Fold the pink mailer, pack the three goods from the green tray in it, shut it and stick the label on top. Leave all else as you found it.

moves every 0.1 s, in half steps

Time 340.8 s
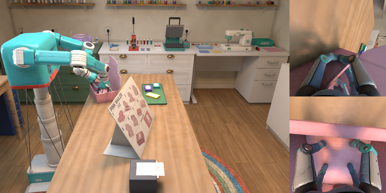C526 R427689645500600501404500528079t500453623i545500623m500546623r452500623e410604587 L412682685567568529515449584032t500508622i508500622m500463623r476500623e387628739

L502510504r532500480
L502510504m500531486r532500480
Rm500502500r506500500 L500510503i473500477m500523490r531500481
Ri506500502 Li473500477r527500483
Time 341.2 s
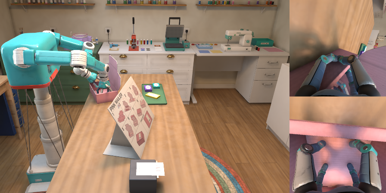C526 R427689645500600501404500528079t500453623i545500623m500546623r452500623e410604587 L413682685567568530516448584012t500505621i505500621m500480618r481500621e387627739

R501538496 L499508504
R501536496497500500500
Ri507500502r507500500 L501508506m500516492
Rr507500501 Lr527500484
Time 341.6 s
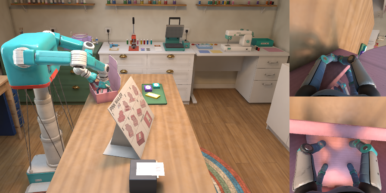C526 R427690645500600501404500528079t500453623i545500623m500546623r452500623e410604587 L412682685567568529516448584012t500505621i505500621m500480618r481500621e387627739

hold
Rr508500501
Ri508500502
R501538496 L501510506
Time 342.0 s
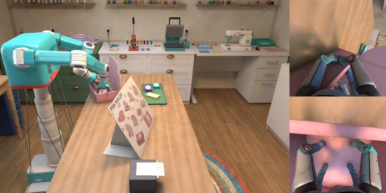C526 R427690645501600501404500528079t500453623i545500623m500546623r452500623e410604587 L412682685567568529516448584012t500505621i505500621m500480618r481500621e387627739

L501514508m499517492
Rr509500500 L503518510m499517492r526501484
Ri509500501 L503522510m499517492r526501484
L504524511m499517491r526501484
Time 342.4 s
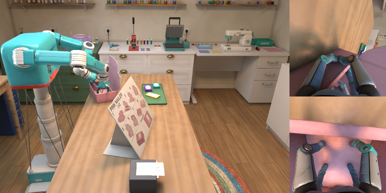C526 R427689645501600501404501528079t500453623i545500623m500546623r453500623e410604587 L412682685568568529516448584012t500505621i505500621m500480619r481500621e387628740

L506528512m500517492r527500483
L506532512
Ri510500502 L507534513
Rr509500501 L507538513
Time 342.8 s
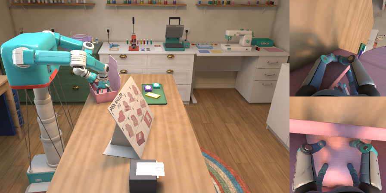C526 R427690645501600501404500527079t500453623i545500623m500546623r454500623e410604587 L412682685568567529515448584012t500505621i505500621m500480618r481500621e387628740

L509540515
L509542515
Ri511500501m500503501
Rr508500500
